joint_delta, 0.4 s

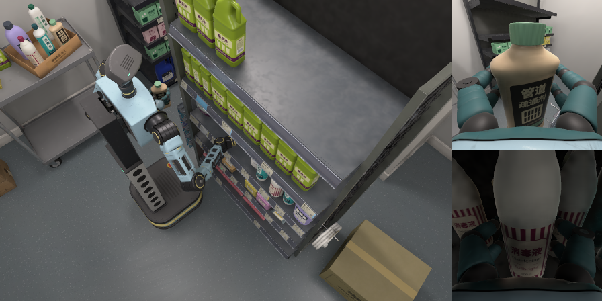R joints -11 43 -24 103 108 46 22, 530 -357 103, 96 -27 0, -27 -96 0, 62, tips 18 -38 130, 19 40 131, -19 40 131, -19 -39 131. L joints -41 10 -46 119 67 90 7, 265 197 136, 72 70 0, 70 -72 0, 79, tips 19 48 131, 19 -47 131, -19 -47 131, -19 47 131. Torso joints 731. Base. Camera -176 -1018 1655, 28 39 -88, 77 -63 -3

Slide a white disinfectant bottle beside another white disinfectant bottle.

R557476436491448408512485t500523496i500465492m500464490r500534491 L499500500501499500500485t500473497i499539495m499539495r499463494 B500500500
